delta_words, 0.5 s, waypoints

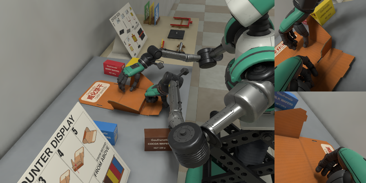R -52 660 1020, -25 96 -12, -86 -27 -42, 27, tips 15 27 124, 21 68 125, 4 69 125, -12 68 121, -28 71 109. L 91 672 917, 12 99 13, 70 1 -72, 31, tips 16 -14 108, 16 -77 108, 6 -44 74, -10 -41 66, -21 -39 60. Base. Camera 683, 0 55 83, 100 1 0

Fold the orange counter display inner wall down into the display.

R right 1 down 19 tipright 1 open 22t502478502i500500500m500500500l500500500 L left 5 up 2 away 1 tipnear 1 tipright 1 close 16t498495497i500500499m500500500l499500500 B500500500
